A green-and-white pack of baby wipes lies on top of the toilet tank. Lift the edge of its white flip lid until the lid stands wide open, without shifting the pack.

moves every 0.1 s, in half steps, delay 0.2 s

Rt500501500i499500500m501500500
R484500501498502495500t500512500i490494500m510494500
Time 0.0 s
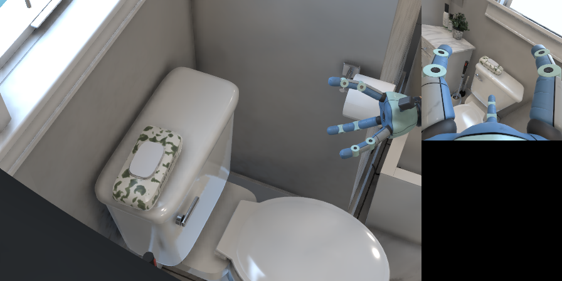C553 R559761459401507493493507600142t500418647i571541647m429541647e610684416

R456500504494504489500
R430502508492504483500t500511500i491495500m509495500
R412504510492506479500t500507499i491495499m509495499
R405506511490508478500t500506500i491495500m509495500
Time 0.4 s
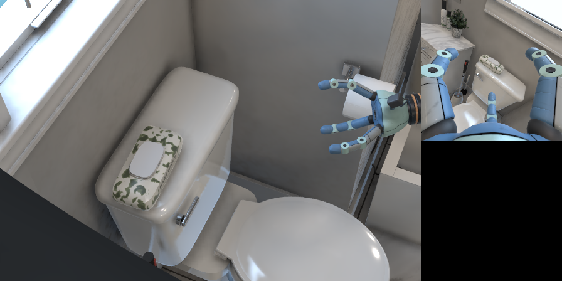C553 R550761460401514494495511599124t500430647i561535647m439535647e607683411

R400510511490508478500t500505500i491495500m509495500
R402512512490508478500t500506500i490494500m510494500
R403514510490508478500t500507500i490494500m510494500
R403516510490508478500t500508500i490494500m510494500
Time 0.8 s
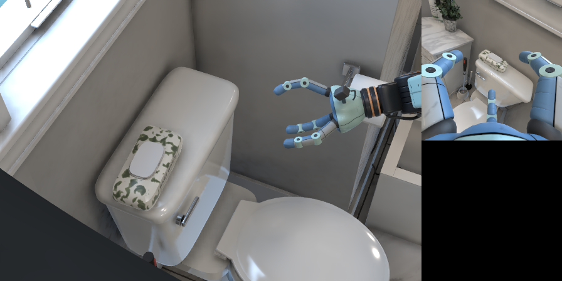C553 R532763463404528496501518598106t500436647i552530647m448530647e601683406

R402520512492508479500t500508500i490494500m510494500
R402522512493508477500t500508500i496498500m504498500
R402524512491508476500t500508500i496498500m504498500
R406526512490508478500t500508500i498499500m502499500
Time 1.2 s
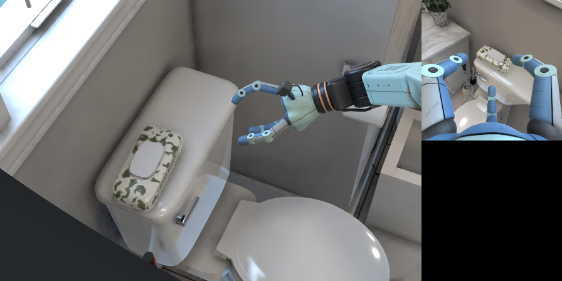C553 R509768466411545499511524596080t500447647i540523647m460523647e592686404

R405528511490508478500t500502499i495497499m505497499
R406532512492508479500t500510498i484491496m516491496
R406536512492506479500t500504499i495497499m505497499
R407540510490506478500t500514498i487493497m513493497
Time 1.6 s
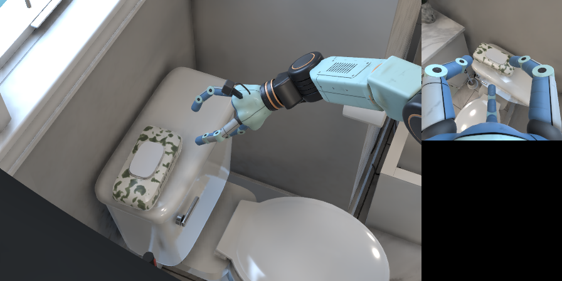C553 R489775469419559499520529594067t500454646i534520646m466520646e582693408

R410546509490508478500t500499501i508505502m492505502
R421548508492508479500
R437548508493506481500
R457540507495506487500
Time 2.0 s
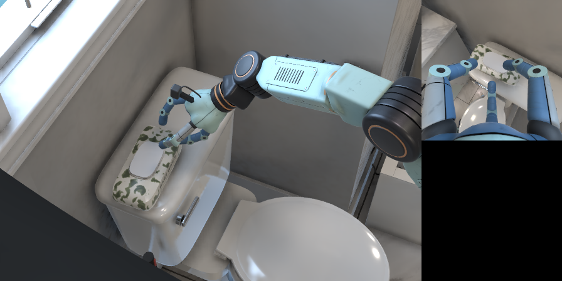C553 R470785471430572498529532590061t500460646i532519646m468519646e569706415

R477530503497504492500i502501500m498501500
R489518499498502495500
hold
hold
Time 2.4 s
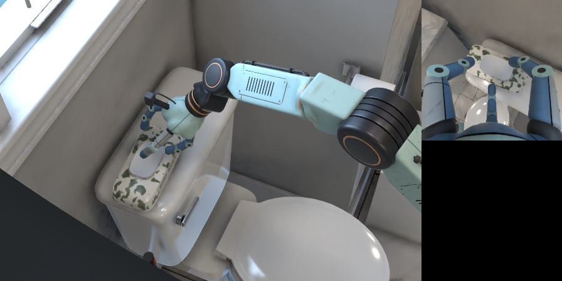C553 R464791472436576497534532588069t500457646i537522647m463521647e564713417

hold
hold
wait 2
R496514498
R492528498500498500500
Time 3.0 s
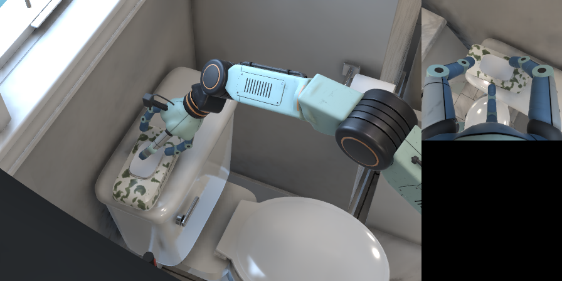C553 R464792472436577497534532588070t500457646i537522647m463522647e563714418

R489532499
R491526500
R493518501
R495514502
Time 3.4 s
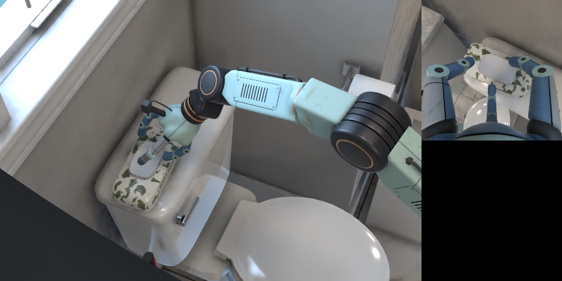C553 R462798472436577496534532589070t500457646i537522647m463522647e561718419

R495512502500498500500
R495508502
R495506502
R495506502
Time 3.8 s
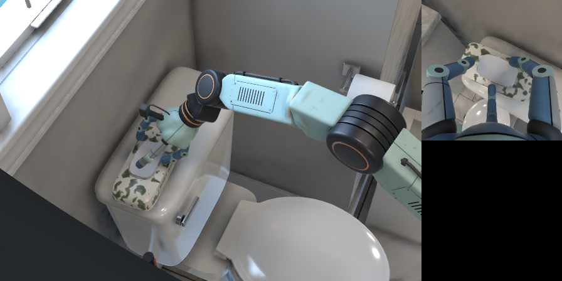C553 R461800472436577496533532589070t500457646i537522647m463522647e560720420

R495508502
R495508502
R497506503
R497504501
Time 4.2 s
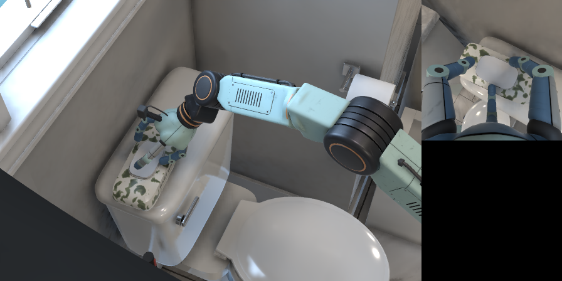C553 R459802473436577496533532589069t500457646i537522647m463521646e560722421

R497500501
R496496500
R497490501m499501501
R498486499
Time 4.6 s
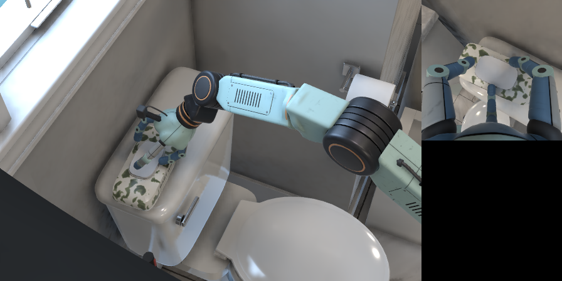C553 R459801473436577496533532589070t500457646i537522647m462521646e559723421

R497484501
R497486501m502500500
R499492502m503500499
hold
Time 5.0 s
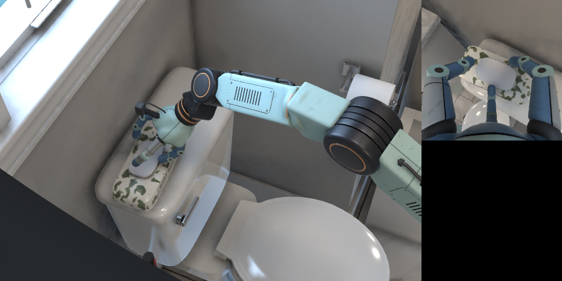C553 R459799473436577496533532589071t500457646i537522647m460522647e560722421

R500500500m503500499
hold
Rm502500500
hold
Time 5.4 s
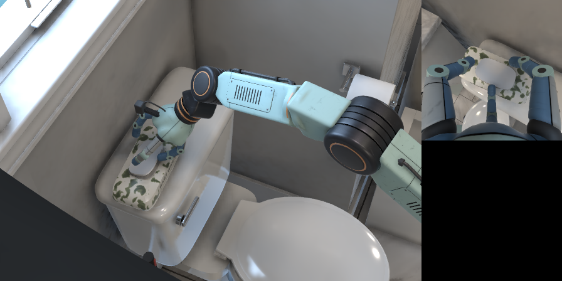C553 R459798473436577496533532589070t500457646i537522647m462522646e560722421

R497496501
R495490502
R495484502501500503500
R492478503499500506500
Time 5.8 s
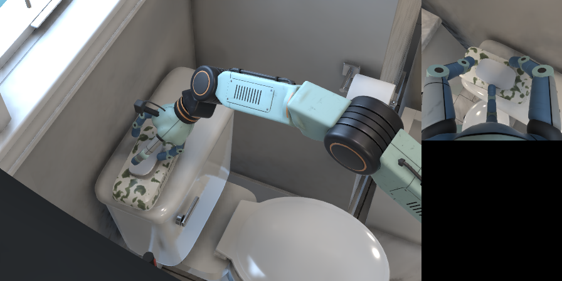C553 R458797473436577496533532589070t500457646i537522647m463522646e560722421

R491476505499500511500
R488476508500500513500
R485478509500500515500
R480478510499500517500
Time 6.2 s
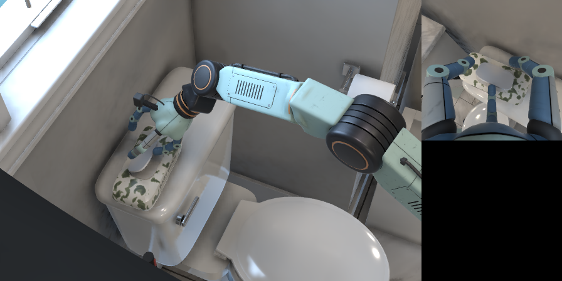C553 R457793474432573496531534589070t500457646i537522647m463522646e560721421

R477482511498500519500m501500501
R474488512498500519500
R474496512498500519500t500503500i497498500m504498500
R476506513500500520500t500510498i487492497m513492497
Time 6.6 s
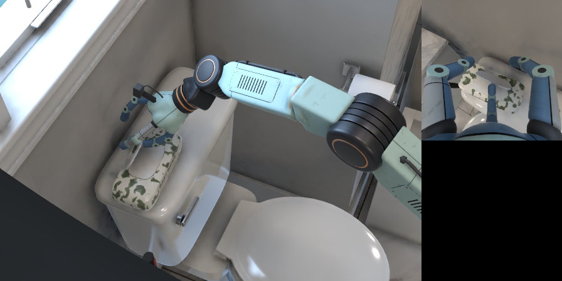C553 R452788476424564495527538588069t500457646i537522647m464521647e561721422

R479518512499500517500t500517496i479488494m521488493
R482528511498500514500t500502500i497498500m503498500
R486532507499500511500t500506500i493496499m507496499
R491532505t500497503i506504504m492504504
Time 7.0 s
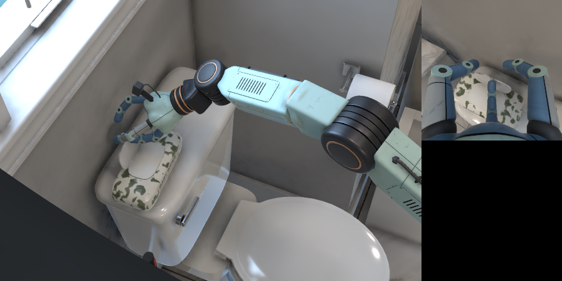C553 R447790479416554495522542588039t500469644i523514643m478513643e559727425

R494530504t500504500i495497500m504497500
R497528503t500501501i502501502m497502502
R499522502t500502500i498498500m502499500
R502516501t500509498i489493496m511494496
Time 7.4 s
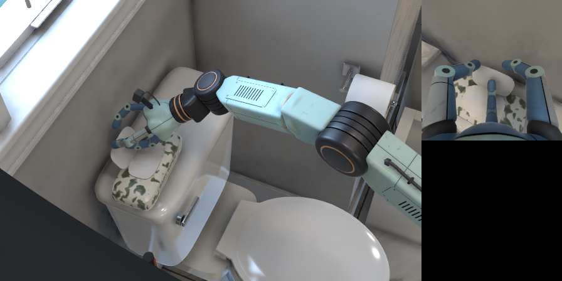C553 R445796480414551495520543588041t500469646i524514646m476513646e558733427

R500512500t500502499i497498499m503498499
Rt500509497i489494496m511494496
Rt500497502i506504503m493504503
hold
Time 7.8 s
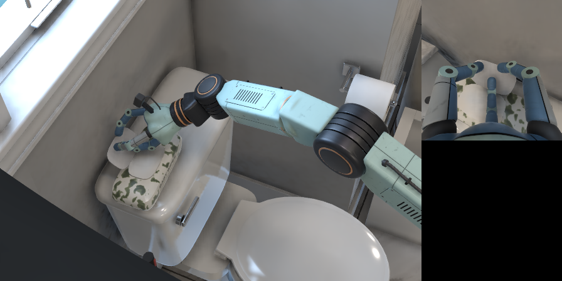C553 R445800480414551495520543588028t500475645i518510644m483510644e557735428

Ri508505503
R509496500
R523490497
R539480496499500497500t500489500i510506500m490506500
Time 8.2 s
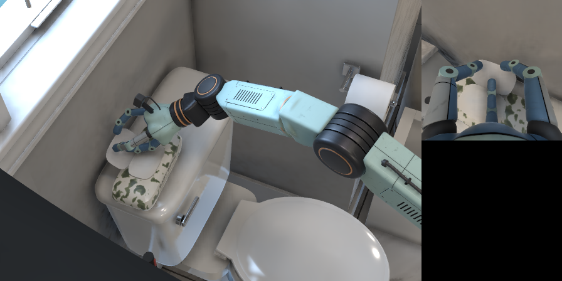C553 R446799480414551495520543588039t500472647i523514647m476514647e557734427

R554470494501500494500t500477500i520511500m480512500
R565458493501500489500t500467500i529517500m471517500
R570446491500500487500t500463500i534519500m467519500
R566440491500500485500t500469500i531518499m470517499
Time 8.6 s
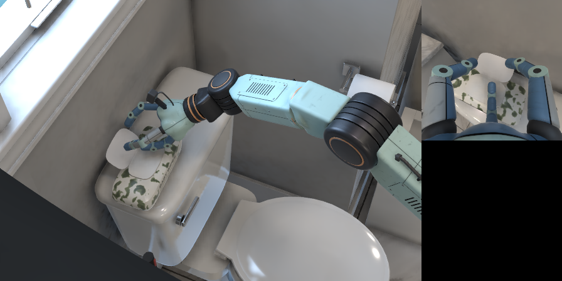C553 R457793479416555495522542588078t500452647i540523647m460523647e563721424

R557438491500498485500t500479500m479512499
R545442494500498485500
R530452496501500487500t500495499
R519468498502500492500
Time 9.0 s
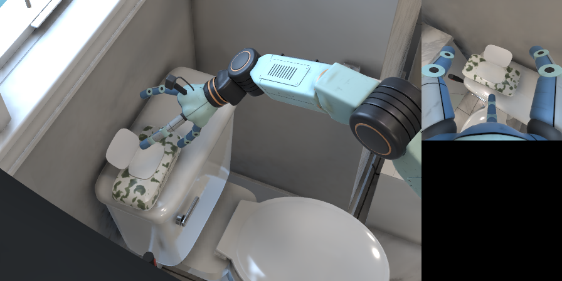C553 R468782477421562495526539588142t500420647i570540647m430540647e569710420

R507484499500500496500t500499499
hold
hold
hold
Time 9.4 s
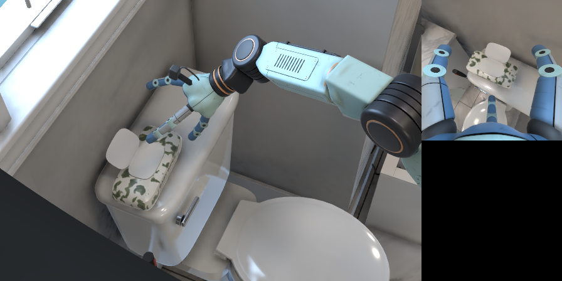C553 R472776476425566496528538588142t500418647i571541646m428541647e572705417

hold
hold
hold
hold
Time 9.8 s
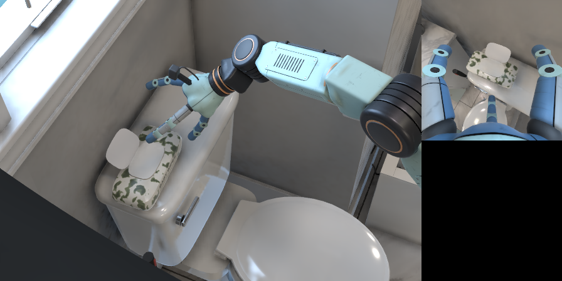C553 R472776476425566496528538588142t500418647i571541646m428541647e572705417

hold
hold
hold
hold
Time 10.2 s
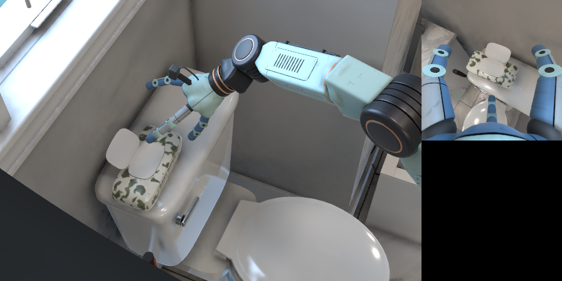C553 R472776476425566496528538588142t500418647i571541646m428541647e572705417

done
